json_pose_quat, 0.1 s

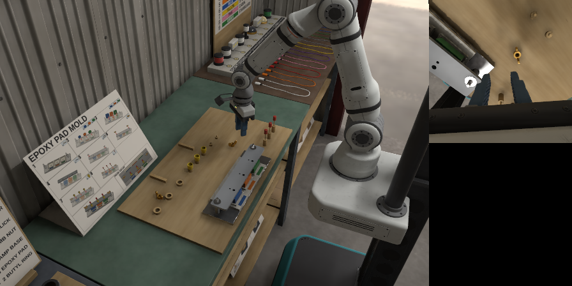R 474 15 114, -1 1 -100, 73 -69 -1, 32. Base. Camera 96 1122 986, 31 -71 -63, -92 -40 0
{"arm": {"position": [0.474, 0.015, 0.114], "rotation": [0.003, -0.918, -0.397, 0.001], "gripper": 0.032}, "base": [0.000, 0.000, 0.000]}

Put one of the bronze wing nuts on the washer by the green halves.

{"arm": {"position": [0.504, 0.000, 0.088], "rotation": [0.003, -0.897, -0.441, 0.003]}}
